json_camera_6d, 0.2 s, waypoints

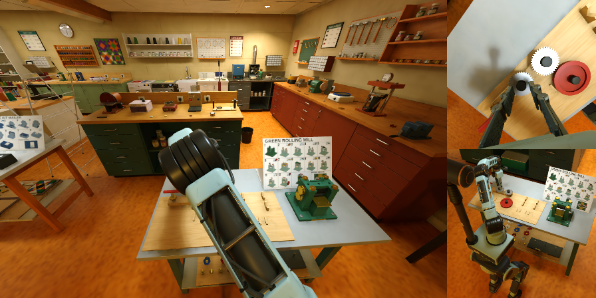R -151 209 754, -1 84 54, 90 25 -37, 39. Base. Camera 677, 0 -84 -54
{"arm": {"position": [-0.151, 0.209, 0.754], "rotation": [0.445, -0.478, 0.757, 0.895, 0.245, -0.371], "gripper": 0.039}, "base": [0.000, 0.000, 0.000]}

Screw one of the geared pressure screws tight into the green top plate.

{"arm": {"position": [-0.150, 0.222, 0.764], "rotation": [0.446, -0.479, 0.756, 0.895, 0.246, -0.371], "gripper": 0.039}, "base": [0.000, 0.000, 0.000]}
